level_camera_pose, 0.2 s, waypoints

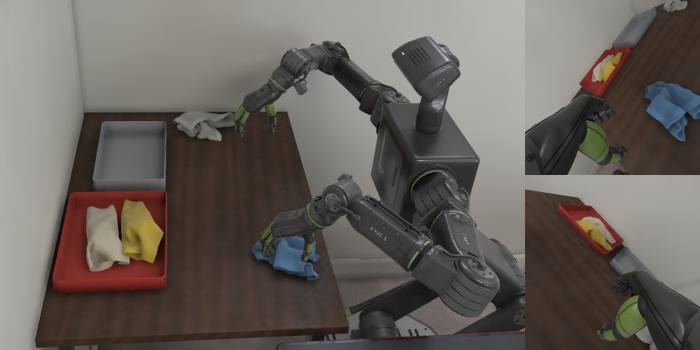R 38 969 1650, -1 100 1, -95 -1 -32, 69, tips 15 5 124, 21 89 125, 4 89 126, -13 90 121, -27 91 108. L 114 983 1151, 0 100 1, 92 0 -38, 59, tips 14 -10 124, 21 -84 126, 4 -84 126, -13 -85 122, -28 -87 109. Base. Camera 1935, 3 56 83, 100 -6 0
R509742662499600501405499468069t500500500i500500500m500500500r500500500l500500500 L529746538500600501592500462059t500500500i500500500m500500500r500500500l500500500 B500500500

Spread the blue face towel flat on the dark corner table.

R509742663499600501405499468069t500501500m500499500 L531746536501600501592499462059l500501500 B501500500
